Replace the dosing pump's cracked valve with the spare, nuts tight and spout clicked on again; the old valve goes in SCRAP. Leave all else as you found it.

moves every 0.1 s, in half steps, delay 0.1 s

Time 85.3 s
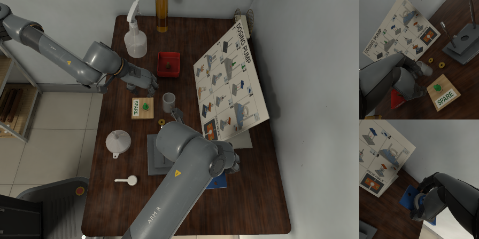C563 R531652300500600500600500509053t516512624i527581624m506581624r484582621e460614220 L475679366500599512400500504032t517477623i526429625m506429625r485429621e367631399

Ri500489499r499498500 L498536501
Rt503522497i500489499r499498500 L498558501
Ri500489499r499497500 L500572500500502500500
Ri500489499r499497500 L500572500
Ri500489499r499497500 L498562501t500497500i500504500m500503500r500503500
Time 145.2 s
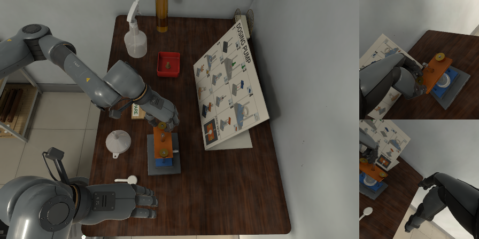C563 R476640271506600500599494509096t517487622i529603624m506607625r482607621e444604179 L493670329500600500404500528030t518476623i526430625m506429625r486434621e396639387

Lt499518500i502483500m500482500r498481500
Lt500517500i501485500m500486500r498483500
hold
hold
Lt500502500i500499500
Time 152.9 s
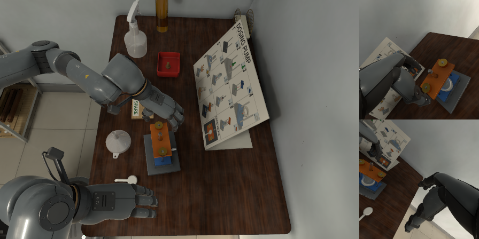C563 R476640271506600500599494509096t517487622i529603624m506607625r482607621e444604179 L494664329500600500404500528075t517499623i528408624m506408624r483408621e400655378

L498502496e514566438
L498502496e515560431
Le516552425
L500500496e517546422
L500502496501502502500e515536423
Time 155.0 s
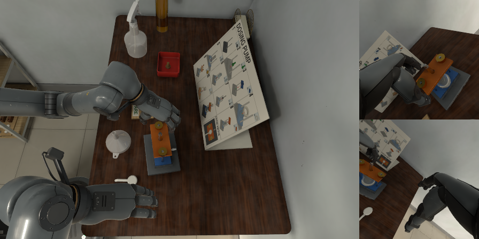C563 R476640271506600500599494509096t517487622i529603624m506607625r482607621e444604179 L492669331500600500402500519075t517499623i528408624m506408624r483408621e401678353

hold
hold
L500500500
L503500501
L521498500
L538496502
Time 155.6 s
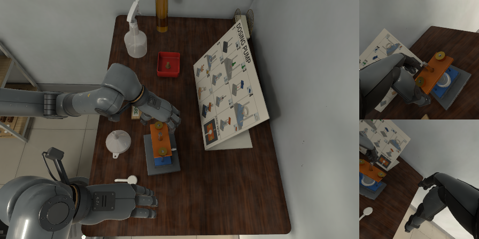C563 R476640271506600500599494509096t517487622i529603624m506607625r482607621e444604179 L492670332500600501402500518075t517499623i528408624m506408624r483408621e402677353

L541498509
L537500518
L542498514
L547498502499498498500
L540500476t501498501
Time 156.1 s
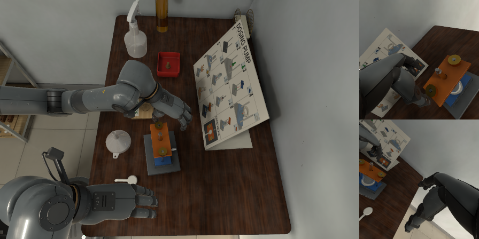C563 R476640271506600500599494509096t517487622i529603624m506607625r482607621e444604179 L503670334500600501402500519077t516501623i528408624m506408624r483408621e409670352

L521502455
L491500450
L463500461t506501500
L450500491t505504500
L452500521t503509499
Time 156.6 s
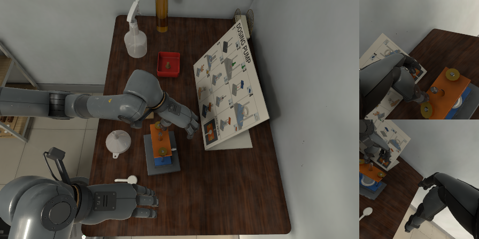C563 R477640270506600500599494509096t517487622i529603624m506607625r482607621e444604179 L502670325501600500402501519067t519491624i528408624m506408624r483408621e408673349

L475500546t500510499
R500500504 L503500555t496510499
L531502545t493505499
L548502517t492498500
L542502477t496496500
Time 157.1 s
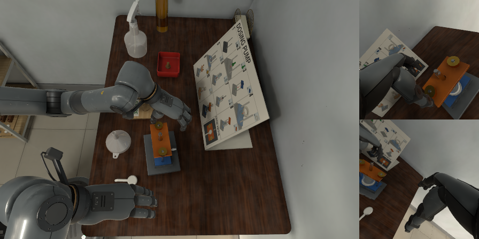C563 R476640271506600500599494509096t517487622i529603624m506607625r482607621e444604179 L503670335500600500402500518081t518506623i528408624m506408624r483408621e408671352

R500500496 L522500452t498495500
L489498451t501496501
L464498458t506497501
R496498497 L448502485500500500500t509504501
L450502518t507510500
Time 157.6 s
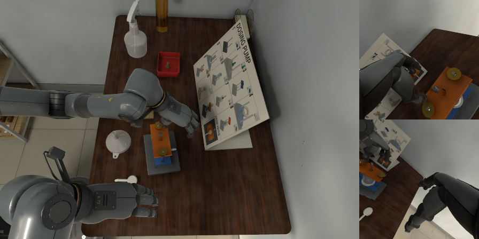C563 R477640270506600500599494509096t517487622i529603624m506607625r482607621e444604179 L503670325501600500402501519063t517488624i528408624m506408624r483408621e408673349

R497498504 L471502547t503515499
L492502557t498514499
R501500506 L473506538501498502500t493510498
L446508504t492502499
L453502489t496497500
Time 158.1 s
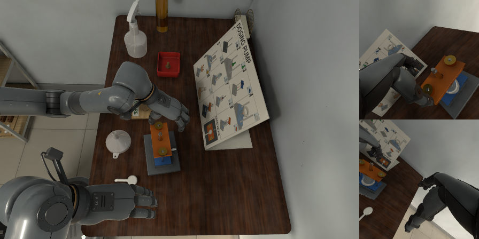C563 R476640271506600500599494509096t517487622i529603624m506607625r482607621e444604179 L496670333500600500402500518080t519505623i528408624m506408624r483408621e402677353

R497498495 L479498491t498495501
Lt500495501
hold
L502500499t500498500
L500498500
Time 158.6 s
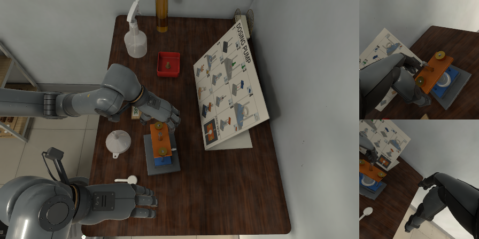C563 R476640271506600500599494509096t517487622i529603624m506607625r482607621e444604179 L492671332500600500402500518076t517500623i528408624m506408624r483408621e400678353

L515498510
L546496530
L565496533
L564498522
L553498501
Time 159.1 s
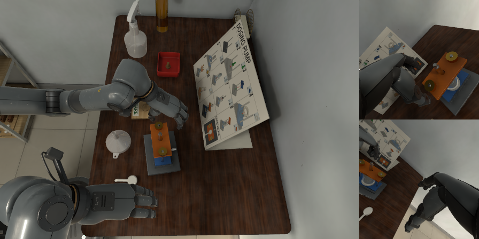C563 R476640271506600500599494509096t517487622i529603624m506607625r482607621e444604179 L503670337499600501402499518075t517499623i528408624m506408624r483408621e407671353

L541498475
L526500461
R500500500 L505500459
L484500463
L465500464
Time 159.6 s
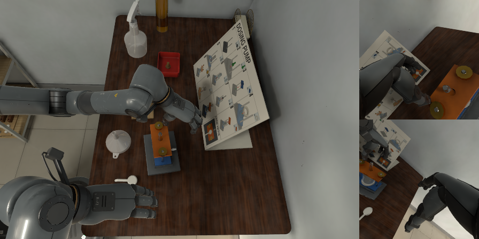C563 R476640270506600500599494509096t517487622i529603624m506607625r482607621e444604179 L509670329500600501402500518074t517499623i528408624m506408624r483408621e411669349

L453502480
L450502509t501507500
L464502538t500510499
L491500555t497511499
R500500504 L489502547t494495499i499507500m500506500r500505500
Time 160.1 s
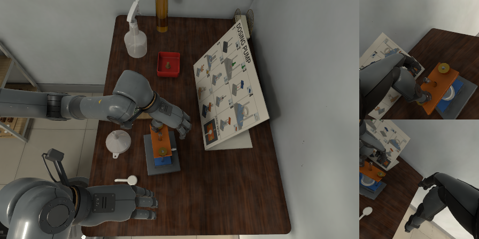C563 R476640270506600500599494509096t517487622i529603624m506607625r482607621e444604179 L499669330500600500402500518078t522502623i528408624m506408624r483408621e406674351

L458508516t495497500i499512500m500512500r501511500
L447506490i499513500m500512500r501511500
L468500488t500497500i500501500m500500501r501507500
Lt500489500i500501500m500498500r500504500
R502500499 L502500499t500485500i500503500m500499500
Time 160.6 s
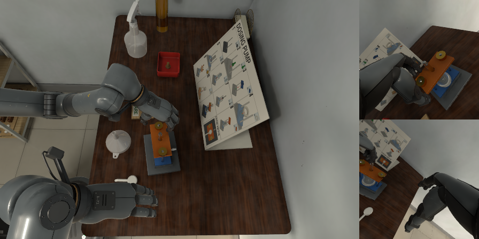C563 R476640271506600500599494509096t517487622i529603624m506607625r482607621e444604179 L491670332501600501402501518063t517496623i527418625m506417625r484419621e400678353

Lt500487500i500505500
Lt500499500i500502500m500503500r500503500
L497500499500498500500t500499500i500499500m500505500
R498500501 L497500499500470500500i500499500m500505500
L500500500502434499500t500498500i500502500m500501500r500502500
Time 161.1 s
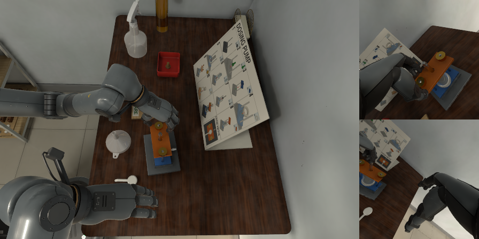C563 R476640270506600500599494509096t517487622i529603624m506607625r482607621e444604179 L491670332500600500401500514049t517485623i527419625m506420624r485423621e401678352

L500500500502414499500t501488499i499508500m500502500r500500499
L500498500504412498500t499500500i500501500m500501500r500502500e520492478
L500498500504438498500t500496500i500505500m500507500r501507500e518486495
L501498502502474499500t499503501i499508500m500501500r501512500
Lt500502500i499512500r501512500
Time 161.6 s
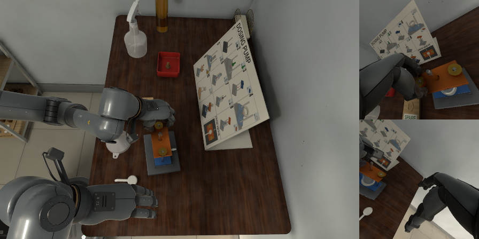C563 R476640270506600500599494509096t517487622i529603624m506607625r482607621e444604179 L492670331500600501412501453040t517480623i526424625m506424625r485427621e404677347

L500498500t500502500i499512500m500496500r501510500
Lt500498500i500504500m500502500r500498500
Lt501487498i500502499m500506499r500496500
Lt502477495i500507497m500509498
Lt503471491i499513495m500511497r500501500
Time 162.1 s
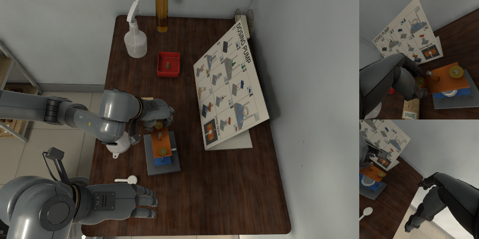C563 R476640271506600500599494509096t517487622i529603624m506607625r482607621e444604179 L492670331500600501412500452025t517473622i525435624m506427624r486433621e404677347

hold
Li499514495m500506499r500503500
Lt502478493i499516495m500504500r500503500
Lt503477493m500504500
Lt503477492
L502500504500518500500
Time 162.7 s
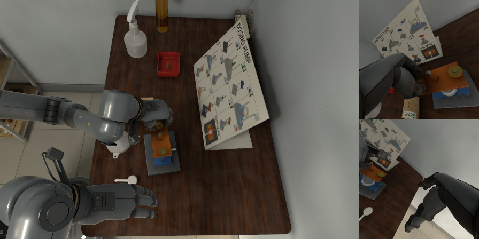C563 R476640270506600500599494509096t517487622i529603624m506607625r482607621e444604179 L491670331500600501411500454019t517470622i525436624m506434623r486437621e404677347

L502502504498540501500
L502502504498552501500
L502500504498554501500
L502502504498554501500
L504502503497554499500
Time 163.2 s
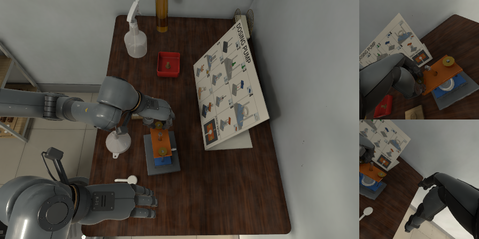C563 R476640270506600500599494509096t517487622i529603624m506607625r482607621e444604179 L491670331500600501400500494019t517471623i525436624m506434623r486437621e401678353

L504500503497556499500
L504500503500556500500
L504500503500556500500
L503500501498554501500
L503500501497554499500
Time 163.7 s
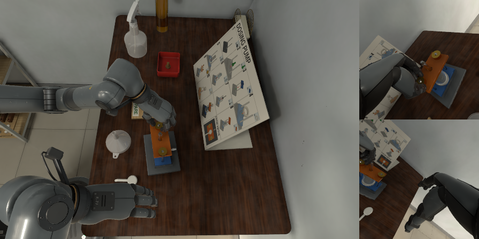C563 R476640271506600500599494509096t517487622i529603624m506607625r482607621e444604179 L491670332500600501409499542019t518471623i525436624m506435623r486437621e401675358

L503500501497554499500
L503500501497538499500
hold
L503500501500504500500
Lt499477492m500503499
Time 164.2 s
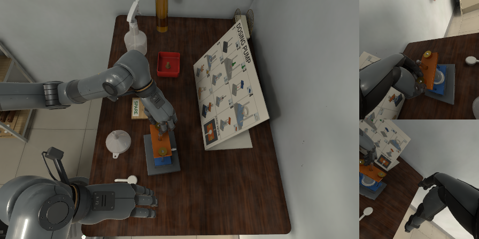C563 R476640271506600500599494509096t517487622i529603624m506607625r482607621e444604179 L491670332500600500423500564019t519470623i525435624m506435623r486437621e403672359

Lt499480494i499514496
L504498498t499492498i500506499m500501500
Lt501500500i500499500m500499500
L504498498t500501500r500499500
L502496499t500499500i500501500m500500499r500499500
L504482503500498500500t499499499i500500499m500499500
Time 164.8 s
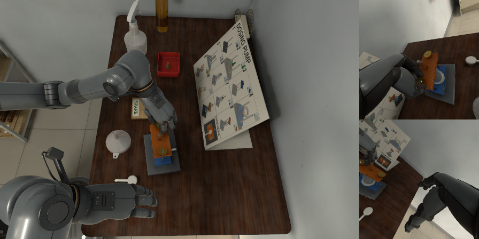C563 R476640271506600500599494509096t517487622i529603624m506607625r482607621e444604179 L492670332500600500424500565023t520474623i525434625m506434623r486437621e403672359

L507464505500492500500t500500499i500498500m500497500r500497500
L516456512500484500500t499508500i501490500m500490501r499488500
L523456517500474500500t498511500i501489500m500490501r499487500
L523464508500466500500t498509501
L518470490501464497500i500496500m500497501
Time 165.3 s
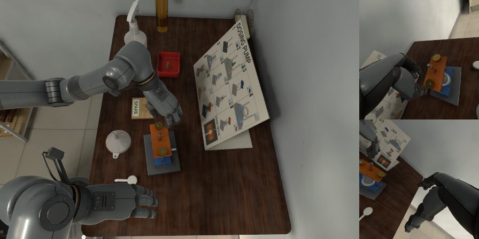C563 R476640271506600500599494509096t517487622i529603624m506607625r482607621e444604179 L495660334500600500415500552038t518480623i526426624m506425624r485425621e408666359

L508476468502464499500
L500482450502464499500
L496486443502464499500
L497486440502464499500
L496488443502464499500
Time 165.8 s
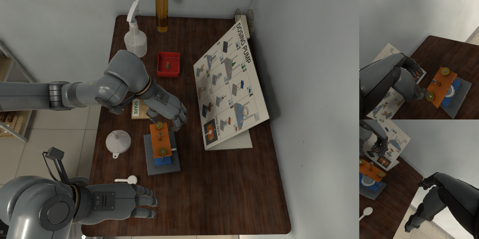C563 R476640271506600500599494509096t517487622i529603624m506607625r482607621e444604179 L497655324500600500402500521044t517483624i526423625m506423624r485423621e412666353

L496490446502464499500
L497500452500464500500
L497510461500464500500e510498481
L497524474502466499500e504496498
L499532485502468499500e498502501
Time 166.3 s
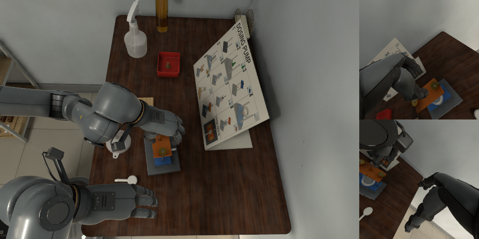C563 R476640270506600500599494509096t517487622i529603624m506607625r482607621e444604179 L496656310500600501401500484043t517483624i526423625m506423624r485423621e415666347

L501532493500474500500e495508496
L501526497500482500500
L500516500500490500500
hold
hold
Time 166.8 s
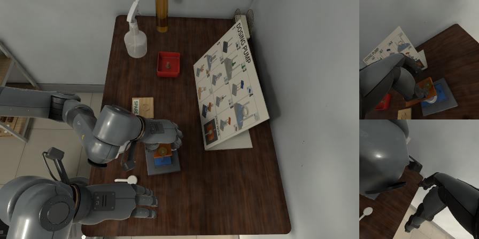C563 R476640271506600500599494509096t517487622i529603624m506607625r482607621e444604179 L496661309500600500405500469043t517483624i526423625m506423624r485423621e414667346

hold
L498518496
L496538493t499496500i500503500m500503500r500503500
L495544496t499490500i499508500m500508500r501509500
L499536498t500487500i499512500m500512500r501512500
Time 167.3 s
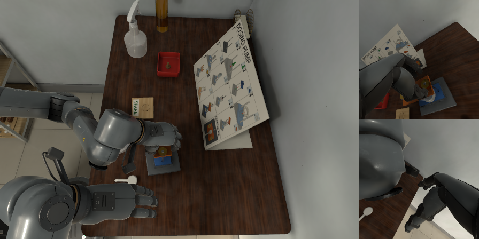C563 R476640271506600500599494509096t517487622i529603624m506607625r482607621e444604179 L495668308500600500405500470037t517480624i526426625m506426625r485426621e411670346

L500520500t500488500i499512500m500512500r501512500
Lt500495500i499506500m500505500r500505500
Lt501494498i500501499m500499499r500502500
L500502500t502484494i500506497m500502497
Lt503474490i499512496m500506497
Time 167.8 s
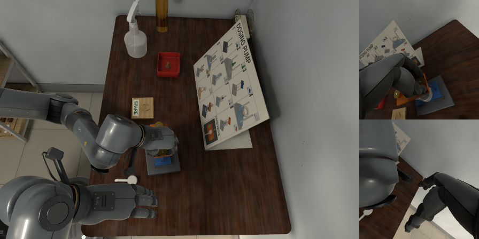C563 R476640270506600500599494509096t517487622i529603624m506607625r482607621e444604179 L495670308500600500405500470022t517472624i525434625m506433625r486436621e410671346

Li499512496
Lt502475491i499513496m500509498r500502500
Li499514496m500509497
hold
Li499513496
L501500502500504500500
L501500502500524500500
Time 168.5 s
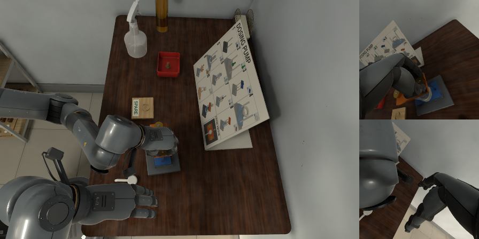C563 R476640270506600500599494509096t517487622i529603624m506607625r482607621e444604179 L495670308500600500405500470019t517470623i525436624m506434624r486438621e410672346

L501500502498544501500
L501500502498554501500
L503500501498558501500
L503500501498558501500
L503500501498558501500
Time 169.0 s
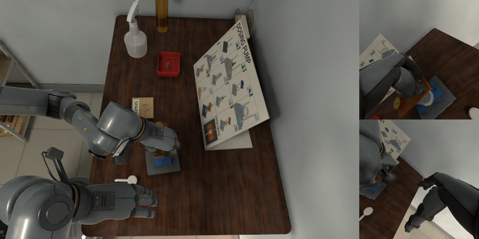C563 R476640271506600500599494509096t517487622i529603624m506607625r482607621e444604179 L495670308500600500401500512019t517471623i525436624m506434624r486438621e407672353

L503500501498558501500
L503498501498558501500
L504498500498556501500
L504498500498556501500
L504498498498558501500
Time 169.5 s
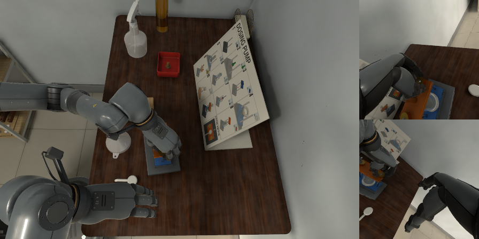C563 R476640271506600500599494509096t517487622i529603624m506607625r482607621e444604179 L495670308500600500423500564019t517471623i525436624m506435624r486438621e408668357

L504498498499554498500
L504496498499534498500
hold
hold
Lt501480493i499509497m500505498
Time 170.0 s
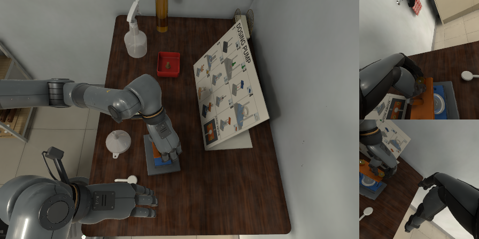C563 R476640271506600500599494509096t517487622i529603624m506607625r482607621e444604179 L495671309500600501441500581019t518471623i525436624m506435624r486438621e410665358

L503494496t500493498i500503499m500502499
Lt500501500i500499500m500499500r500499500
L503496496500496500500t500501500i500499500m500499500r500498500
L501496497500466500500t500501500i500498500m500498500r500497500
L501498497502434499500t500501500i500497500m500497500r500497500
L499500498502420499500t500505499i501494500m500494500r499493500
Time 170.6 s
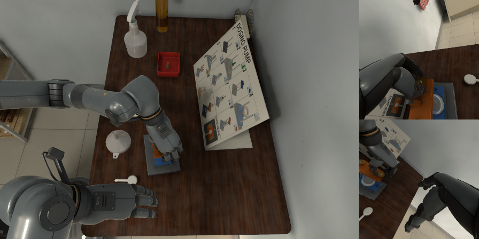C563 R476640271506600500599494509096t517487622i529603624m506607625r482607621e444604179 L495670308500600501419500558026t518475624i525433624m506433624r486435621e409667357

L499500498501416497500t499507500i501494501m500494501r499490500
L501502497501414497500t499506500i500495501m500495501
L502502499502416499500t499502500i500497500
L499500498502416499500m500498500
L500498500504422498500t500496500i500504500m500503500r500504500
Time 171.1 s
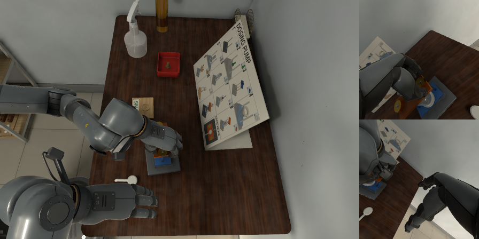C563 R476640271506600500599494509096t517487622i529603624m506607625r482607621e444604179 L495670308500600500401500485037t517480623i526427624m506426625r485426621e409671351

L500500500504450498500t500490500i499510500m500509500r501510500
L500502500t500488500i499511500m500512500r501513500
L499504503t500489500i499506500m500511500r501508500
L499502503500500500500t500502500i500503500m500501500r501506499
Lt501492497i500505498m500502498
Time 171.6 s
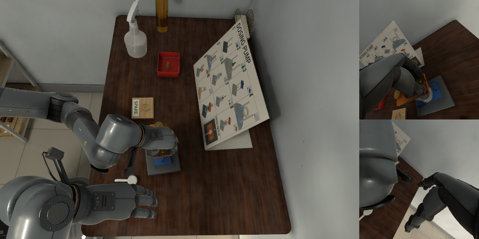C563 R476640271506600500599494509096t517487622i529603624m506607625r482607621e444604179 L495670308501600500405501470022t517473624i525435625m506435626r486438621e411671347

Lt502481494i499511496m500505497r500503500
Lt503472490i499515494m500508496
Li499514495
Li499515495m500509497r500501500
hold
L502500504500504500500t502475491
L502500504501522502500
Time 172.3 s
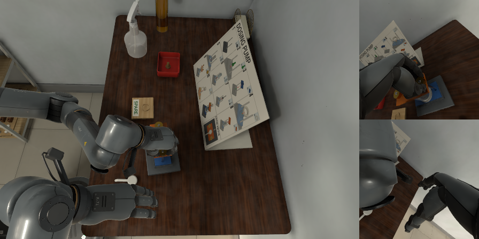C563 R476640270506600500599494509096t517487622i529603624m506607625r482607621e444604179 L495670308501600500405501470019t517471623i525437624m506435625r486441621e410671347

L500500504499544503500
L500500504498556501500
L502500504498558501500
L502500504498558501500
L502500504498556501500
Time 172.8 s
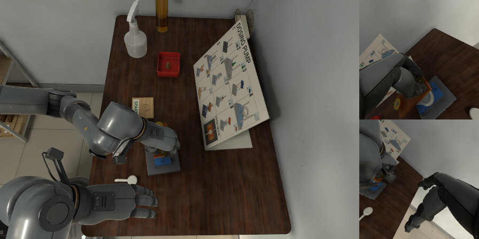C563 R476640271506600500599494509096t517487622i529603624m506607625r482607621e444604179 L495670308500600501401500512018t518471623i525437624m506436624r486441621e408671354

L502500504498556501500
L502500504498558501500t500474491
L504500503498558501500
L504498503498558501500
L504498503497558499500
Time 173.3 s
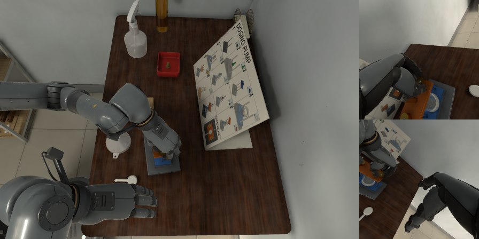C563 R476640271506600500599494509096t517487622i529603624m506607625r482607621e444604179 L495670308500600501423499564019t519472623i525437624m506436624r486441621e408667358

L503498501497554499500t499474490
L502498499500536500500
L502498499500514500500
hold
hold
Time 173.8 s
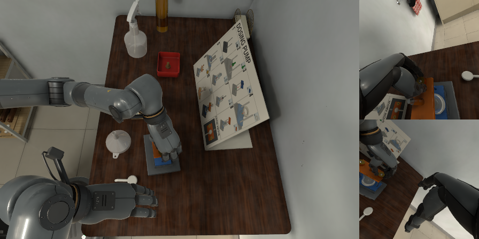C563 R476640271506600500599494509096t517487622i529603624m506607625r482607621e444604179 L495670309500600501441500581018t519471623i525436625m506437624r486441621e410664358

L502496499t499487496i499508498m500503499
Lt500501500i500501500m500501500
Li500499500m500499500r500499500
L502496499500496500500t500501500i500498500m500498500r500498500
L500498500500466500500t500501500i500498500m500497500r500497500
L500500500502434499500t500501500i500497500m500497500r500496500
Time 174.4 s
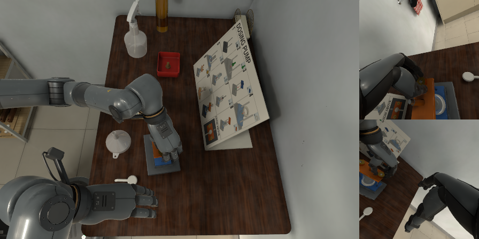C563 R476640271506600500599494509096t517487622i529603624m506607625r482607621e444604179 L496670308500600500433500575024t519475624i525434625m506435624r486440621e410665358

L499502498502420499500t499507500i501492500m500491500r499488500
L499500498502416499500t498507500r499488500
L499502498504416498500r499490500
L499500498503416496500t499501500
L500500500501416497500
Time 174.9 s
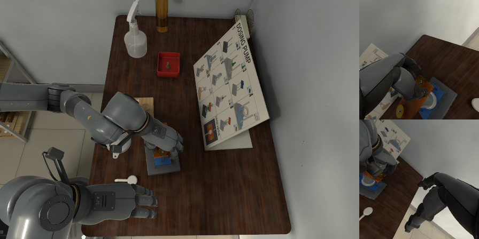C563 R476640271506600500599494509096t517487622i529603624m506607625r482607621e444604179 L495670308501600500400501499039t517482624i526426625m506426624r485426621e408670354

L499500498502422499500t500495500i500504500m500503500r500504500
L500500496502450499500t500489500i499509500m500508500r501509500
L500502496t499487500i499513500m500512500r501512500
Lt500489500i499509500m500511500r501508500
L498502501501500502500t500495499i500502499m500499500
